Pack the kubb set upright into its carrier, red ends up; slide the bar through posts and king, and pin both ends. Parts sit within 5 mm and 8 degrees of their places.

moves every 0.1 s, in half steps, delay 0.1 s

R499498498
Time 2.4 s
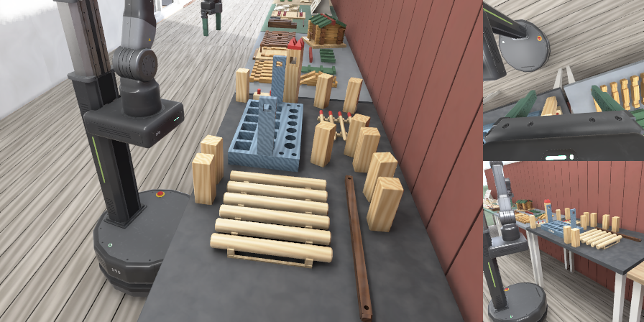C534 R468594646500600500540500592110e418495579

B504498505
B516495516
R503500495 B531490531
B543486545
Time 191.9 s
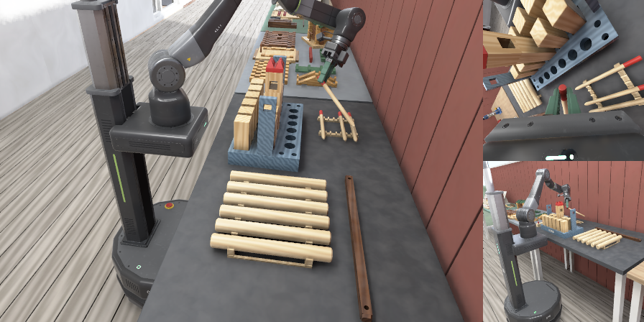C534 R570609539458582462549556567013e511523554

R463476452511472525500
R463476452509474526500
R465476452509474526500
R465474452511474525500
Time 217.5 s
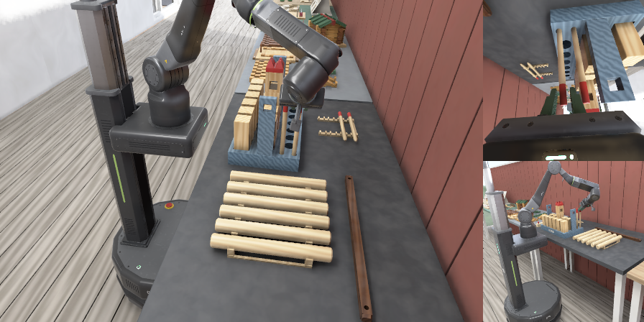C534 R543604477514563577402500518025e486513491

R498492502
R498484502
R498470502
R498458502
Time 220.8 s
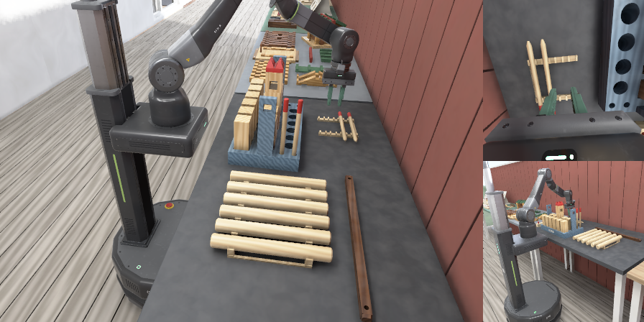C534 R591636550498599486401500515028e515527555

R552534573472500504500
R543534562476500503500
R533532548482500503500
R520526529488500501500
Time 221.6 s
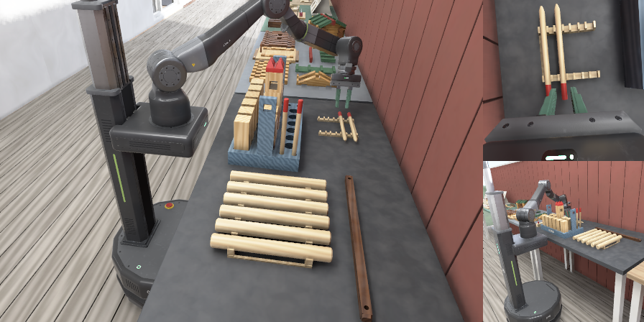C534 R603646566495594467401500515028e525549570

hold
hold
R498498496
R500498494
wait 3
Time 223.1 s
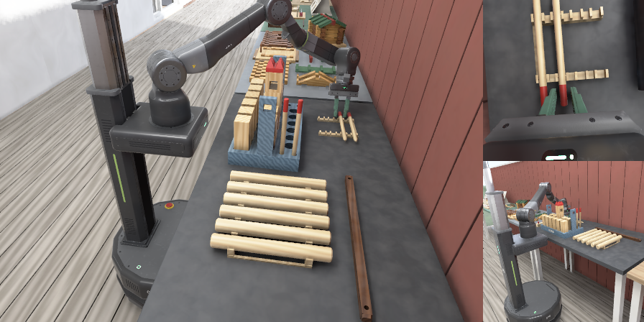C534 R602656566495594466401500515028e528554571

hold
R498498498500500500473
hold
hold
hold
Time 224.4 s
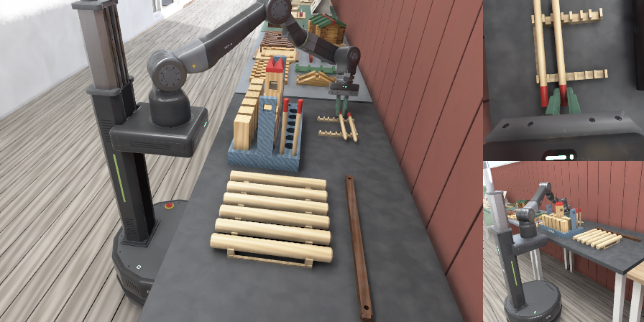C534 R603652566495595468401499515013e526551570

R498430504526496499500
R498420506532496498500
R494418506536496498500
R490420509538496500500
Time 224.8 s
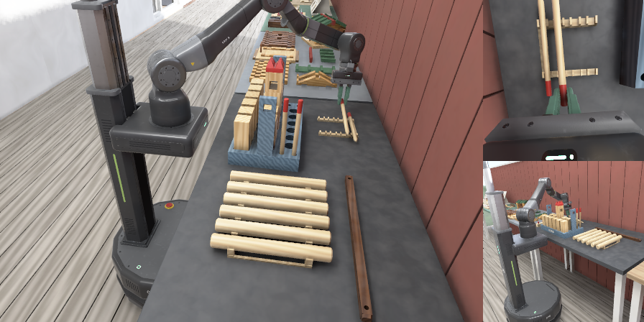C534 R602638567496599486401498512013e521538563

R486422507538496500500
R480424505538496500500
R474426505538496500500
R468428506540496498500
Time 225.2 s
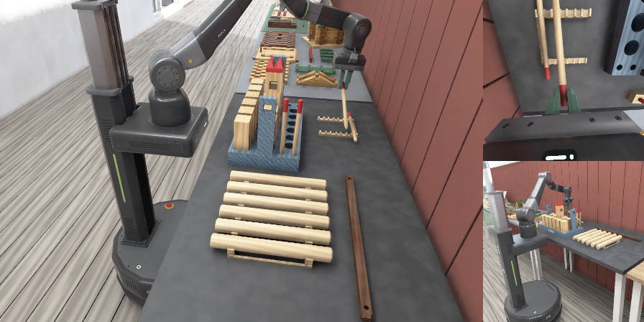C534 R599620569497598518400496507013e514527554

R462434504540496498500
R456438502538496500500
R450444501538496500500
R444448501538496500500
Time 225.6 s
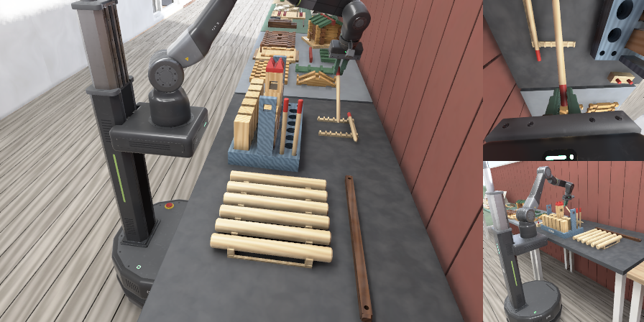C534 R591609570497591542400496504013e506517545

R438454499538494500500
R434458500538494500500
R432460502538496500500
R430458502538496500500
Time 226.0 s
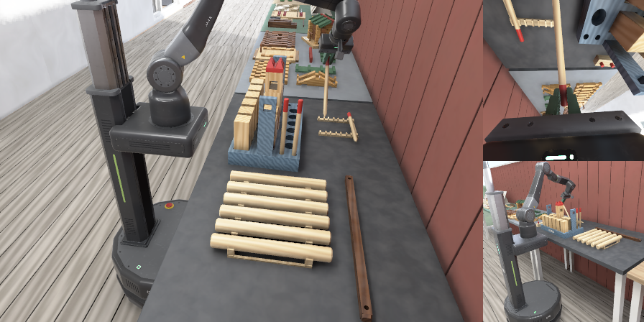C534 R578599570497576565400496499013e497509538

R428458504540494500500
R426458504540494498500
R424464504538496500500
R422470504534496500500
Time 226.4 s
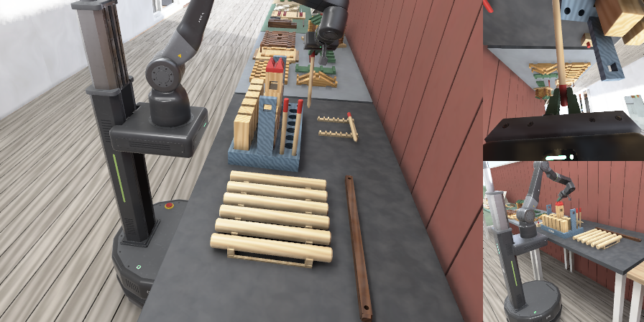C534 R561589571495551586400499495013e488504532

R432484502530496500500
R446500501524496501500
R466514502516496501500
R482518501508498500500
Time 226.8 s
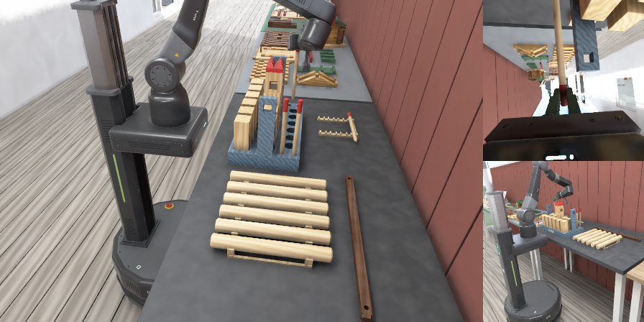C534 R551588572493536593400500493013e487503530

R492512500
R496504500
hold
hold
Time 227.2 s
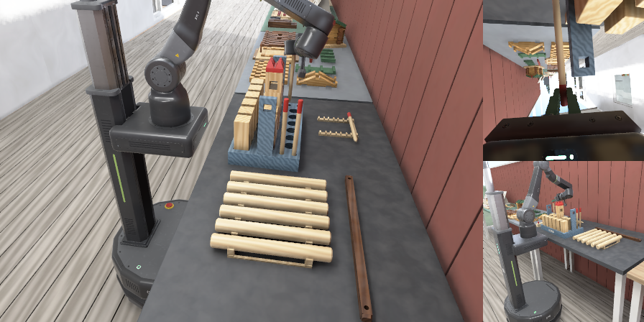C534 R550590572493534594400500492013e488504529

hold
hold
hold
R498500502
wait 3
R498504500
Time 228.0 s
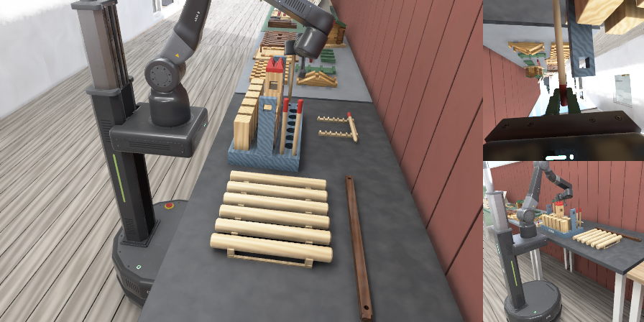C534 R550591572493534594400500492013e488504529

R498510500
R498514500
R498514500
R498514500
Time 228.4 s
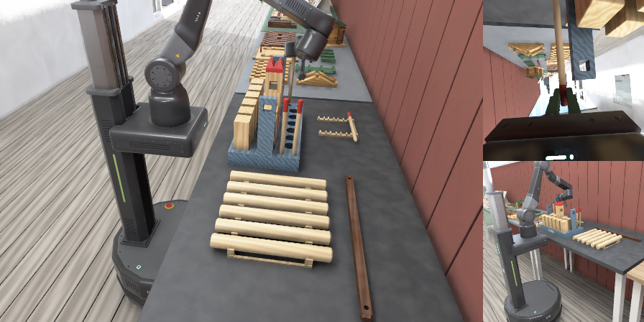C534 R550593572493534594400500492013e490505529

R498516500
R496520500
R496526500
R498530504498500500500
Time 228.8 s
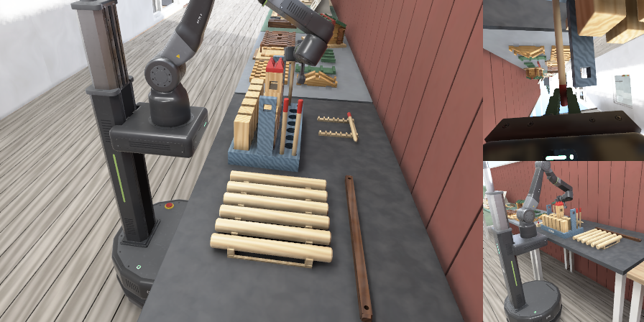C534 R550598572493534594400500492013e493507529

R500530508496500502500
R499524510
R498518506
R498510504500500498500
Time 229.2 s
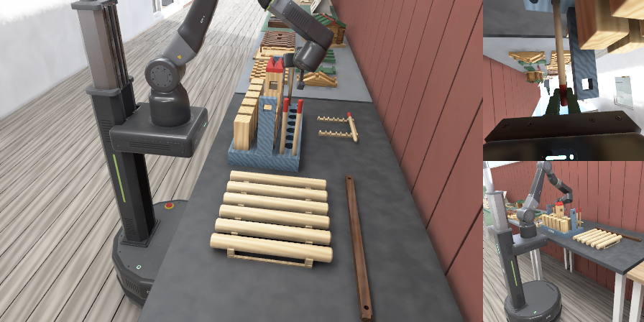C534 R550603574492536593400499492013e496509530

hold
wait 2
R498500502502500500511
hold
hold
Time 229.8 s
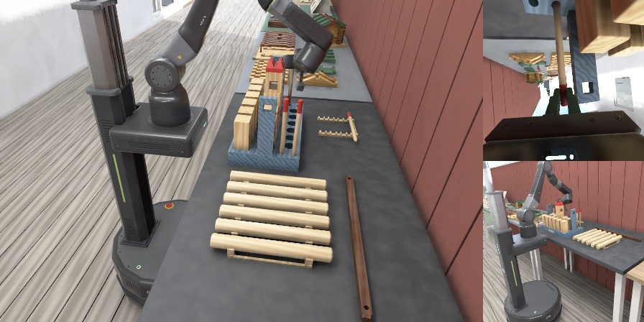C534 R550604574492536593400499492013e496509530

hold
R498498500
hold
R498494498
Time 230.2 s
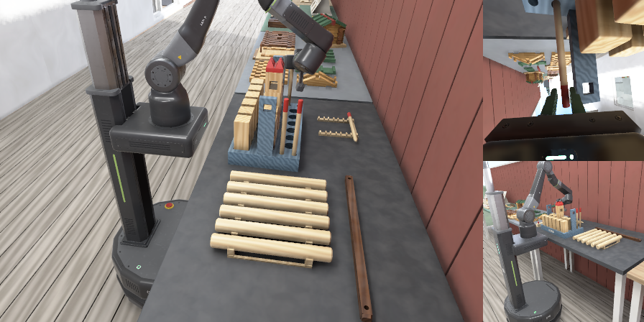C534 R550604574492536593400499492024e496509530

R498488500
R498476500
R498464500
R498454498
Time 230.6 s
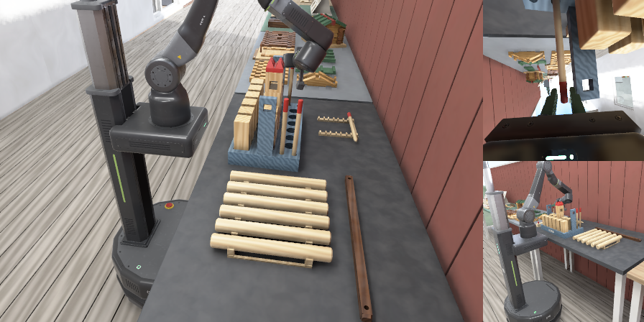C534 R550601574492536593400499492024e493507530

R498450500
R498458500
R498470500
R498484500
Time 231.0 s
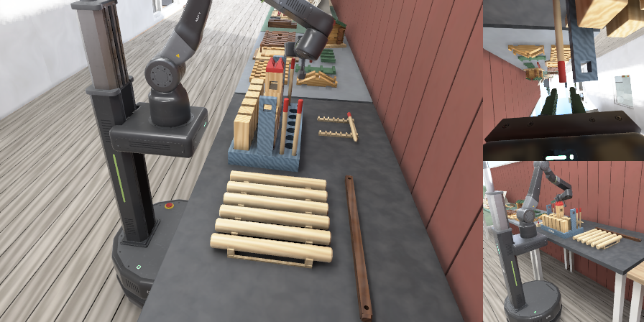C534 R550592574492536593400499492024e488504531

R498492500
hold
hold
hold
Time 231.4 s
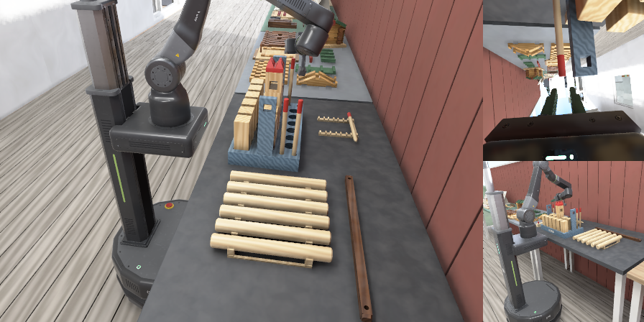C534 R550590574492536593400499492024e487504531

R502494500496500500503
R510490499492500500500
R530498498486502499500
R548512499478504499500
R564528498472504500500
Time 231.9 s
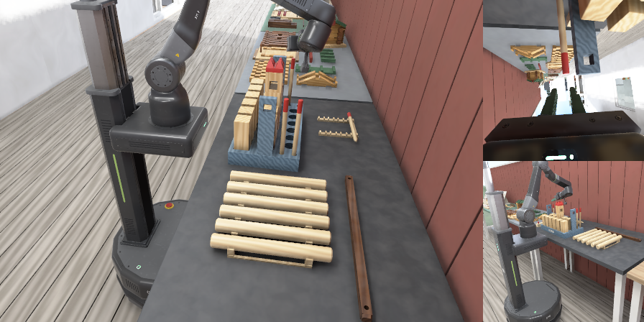C534 R555590574493543590400499493027e488504532

R572538498466504500500
R574542496462506502500
R572542496462506500500
R568546494462506500500
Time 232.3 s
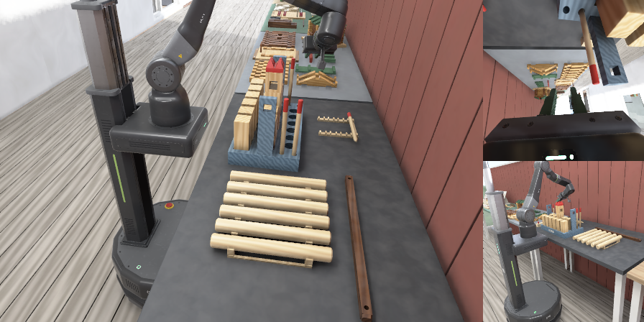C534 R572599573495567574400496497027e496509537

R566548492462506500500
R562550491462506500500
R559550489462506500500
R557552487460506500500
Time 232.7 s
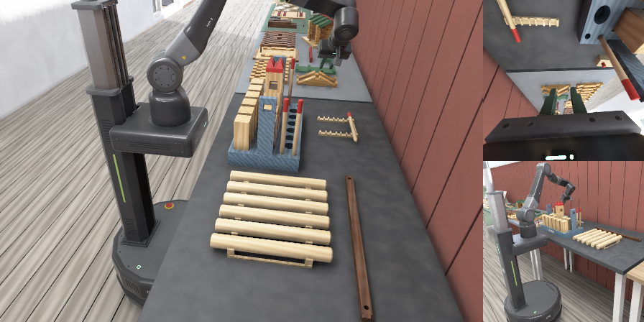C534 R585609571497583556400495502027e505516543

R555554487460506500500
R555556487462506498500
R555556485462506498500
R553560485462506500500
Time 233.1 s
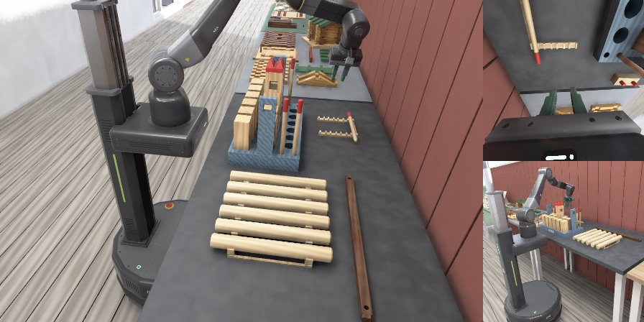C534 R599622568499596527400496508027e515527551

R551562485460506500500
R547568485462506500500
R541570484464506500500
R527568486468504500500
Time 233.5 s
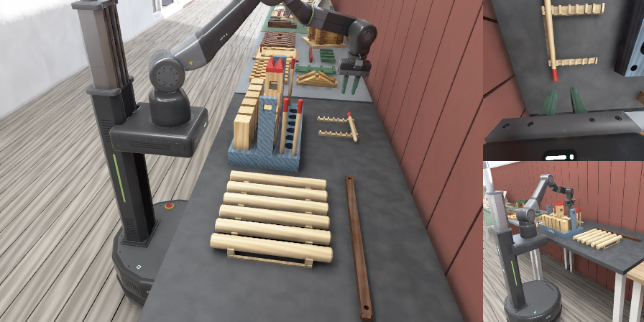C534 R610636566498600500401498513027e525543559

R515558489474502499500
R506542494482502499500
R502528496
R498512496
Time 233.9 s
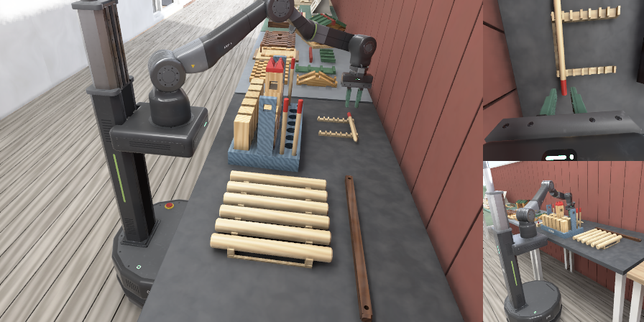C534 R612646564498599486401500515027e529551563

R496502496500500500500
hold
hold
R498508502
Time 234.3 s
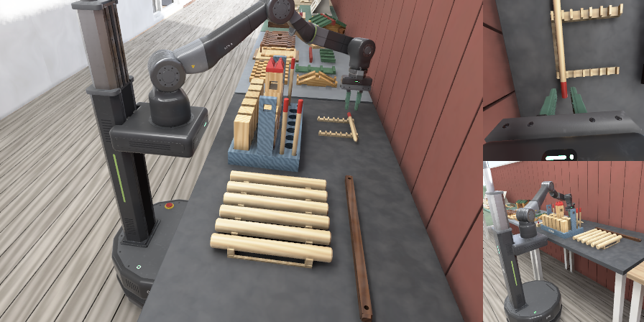C534 R612647564498599486401500515027e529552563

R498518502500502500500
R498532502
R498540500
R496534498
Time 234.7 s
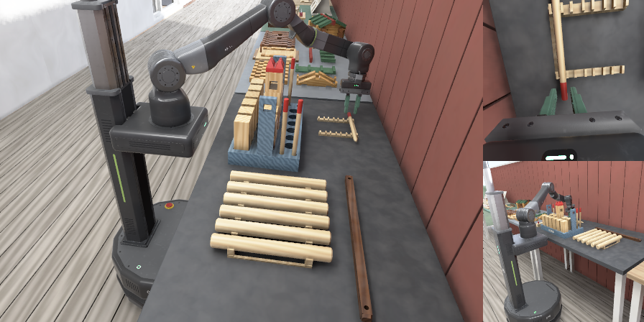C534 R612654565498599486401500515027e530555564

R496524498
R498510498
hold
hold
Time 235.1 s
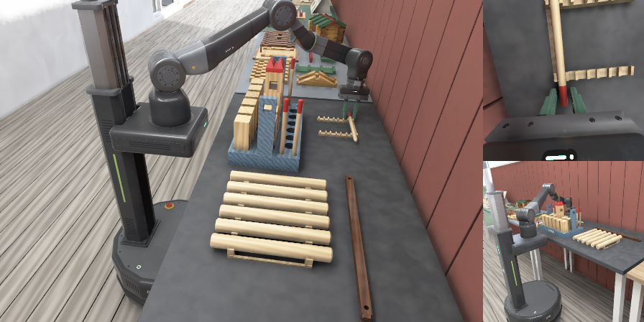C534 R612657565498599486401500515027e531557564

R498498498500500500474
hold
R498498500
hold
hold
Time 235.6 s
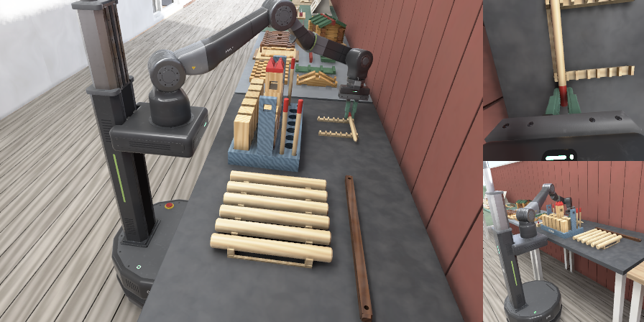C534 R612657565498599486401500515013e531557564

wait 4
R498496498
R498496496
hold
hold
hold
R498488500
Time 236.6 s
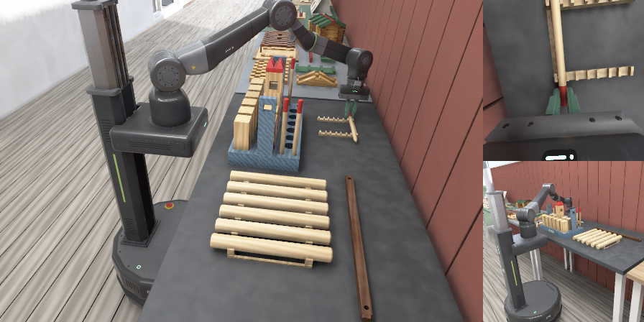C534 R612657565498599486401500515013e531557564

R498476500
R498460500508498500500
R498446502516498499500
R498432504526498499500
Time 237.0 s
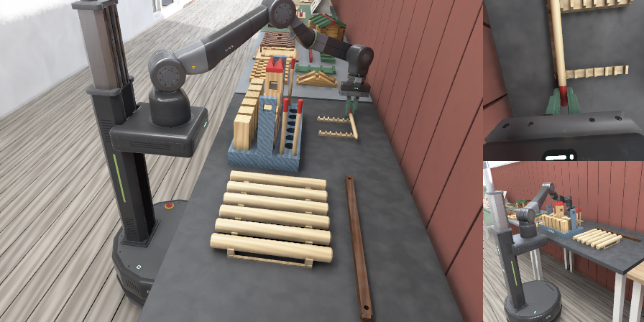C534 R612651565498599490401499515013e529552562

R496424506532496498500
R494420508536496500500
R490422509538496500500
R484424509540496500500
